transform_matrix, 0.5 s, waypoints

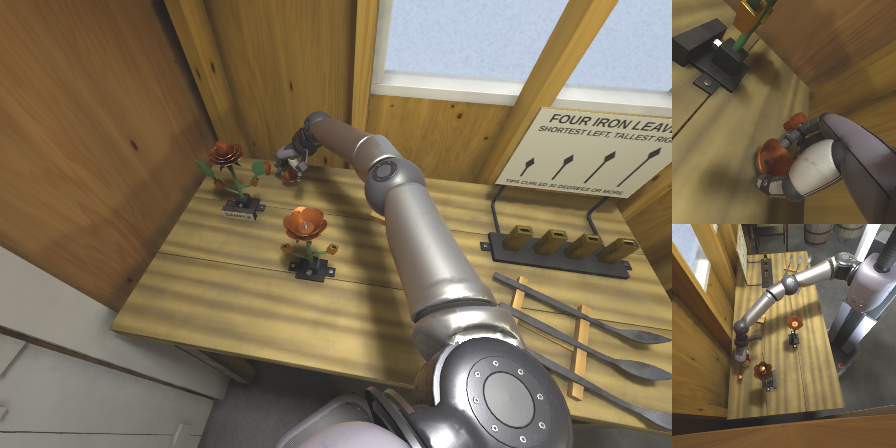R 690 -228 894, 0 1 -100, 85 53 0, 25, tips 13 13 104, 13 64 105, 5 37 56, -8 35 50. Base. Head -31 53. Camera 116 -40 1444, 52 -31 -80, -51 -86 0
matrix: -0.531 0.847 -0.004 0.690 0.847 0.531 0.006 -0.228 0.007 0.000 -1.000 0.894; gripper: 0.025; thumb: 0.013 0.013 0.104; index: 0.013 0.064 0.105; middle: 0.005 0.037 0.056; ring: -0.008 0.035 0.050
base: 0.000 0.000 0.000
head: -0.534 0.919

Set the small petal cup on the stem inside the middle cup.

matrix: -0.716 0.697 0.014 0.602 0.698 0.716 0.015 -0.229 0.000 0.021 -1.000 0.997; gripper: 0.011; thumb: 0.013 0.019 0.104; index: 0.014 0.058 0.104
